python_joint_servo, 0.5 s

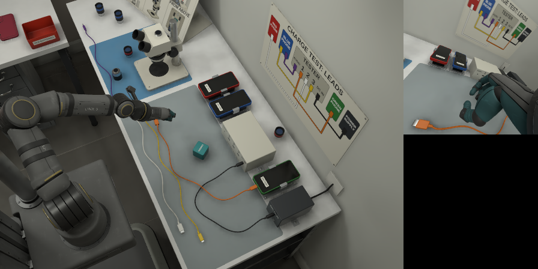R joints -105 61 -63 116 50 15 53, 421 281 122, 16 24 -96, 89 -46 3, 7, tips 15 25 90, 15 54 91, 6 37 62. Torso joints 586. Base. Camera 221 -449 1300, 22 45 -87, 90 -43 0
arm.servo_j([-1.825, 1.060, -1.107, 2.031, 0.867, 0.262, 0.921])
arm.gripper.move(0.007)
arm.move_thumb(0.015, 0.025, 0.090)
arm.move_index(0.015, 0.054, 0.091)
arm.move_middle(0.006, 0.037, 0.062)
torso.move(0.586)
base.move(0.000, 0.000, 0.000)

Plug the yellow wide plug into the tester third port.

arm.servo_j([-1.739, 1.003, -0.839, 1.921, 0.800, 0.066, 0.722])
arm.gripper.move(0.008)
arm.move_index(0.014, 0.055, 0.091)
